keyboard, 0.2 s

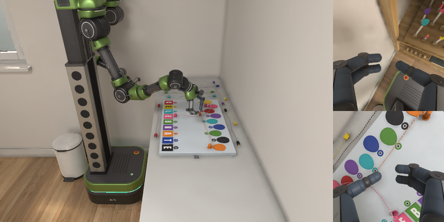R 160 655 1130, 35 92 -18, -66 11 -74, 25, tips 0 -22 130, 12 21 130, -12 20 131. L -236 845 1789, 47 78 41, 38 25 -89, 25, tips 0 22 129, 12 -20 130, -12 -21 130. Base. Camera 1629, -1 50 87, 100 3 0

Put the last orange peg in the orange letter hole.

R> a3 f5 w28 i4 e5 j4
